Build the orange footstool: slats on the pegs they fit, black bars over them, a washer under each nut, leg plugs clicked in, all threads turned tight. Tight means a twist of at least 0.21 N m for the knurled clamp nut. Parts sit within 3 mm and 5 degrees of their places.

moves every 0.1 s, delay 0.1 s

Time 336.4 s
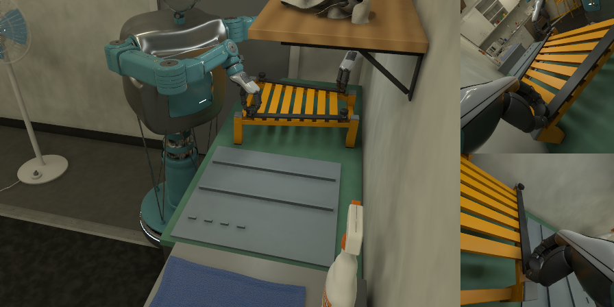C534 R516672582500600500575500434021t515528624i524565626m505564625e452623540 L613673630499600500549500587021t512472624i525436625m506436625e571626690

R500500500500458500500t500499500i500501500m500502500e470501476 L499499501501458499500t501501500i500498500m500498500
R499500500501450500500t500499499i500502499m500502499 L499499501500449499500t501501500i500497500m500498500
R499500500501449501500t500498500i500503500m500503500 L500500501499448500500t501502500i500497500m500498500
R500500500500450500500t499497500i500504500m500504500e476500486 L500500500499450500500t502504500i500496500m500497499e483506527
R500500501501453499500m500504500 L500499500499452499500t503503500i499498500m500497499
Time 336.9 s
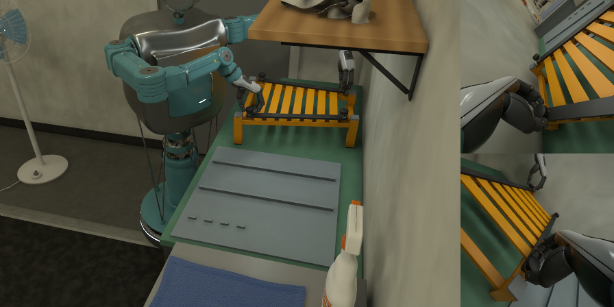C534 R516673582499600499599501514028t515525624i524569625m505567625e438624529 L613673630499600501467498594028t512475624i525432625m506432626e562628708

R500499500501455500500t500498500i500501500m500502500 L500499500499454499500
R500500499501455500500i500499500m501501500 L500500500499455499500t502500500i499500500m500499500
R501500500500455500500t501500500m501500500 L500500499499455499500m500501500
R501501500500451500500 L500499499500451500500
R500501500500446500500t500502500i500498500m500499500e532509520 L501499499500447500500t500498500i500502500
